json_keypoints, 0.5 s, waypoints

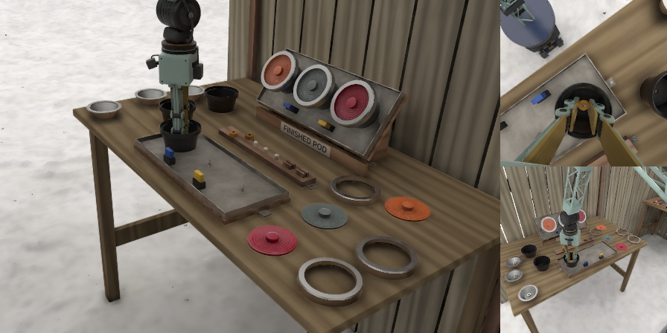R 786 72 50, 0 0 -100, 68 73 0, 25. Base. Camera 106 -1147 679, 54 70 -46, 81 -59 5
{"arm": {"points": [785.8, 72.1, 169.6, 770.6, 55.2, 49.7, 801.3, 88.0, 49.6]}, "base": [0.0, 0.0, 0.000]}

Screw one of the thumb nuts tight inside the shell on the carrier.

{"arm": {"points": [785.7, 71.6, 169.4, 767.7, 71.7, 49.4, 803.2, 71.5, 49.3]}, "base": [-0.5, 0.0, 0.000]}
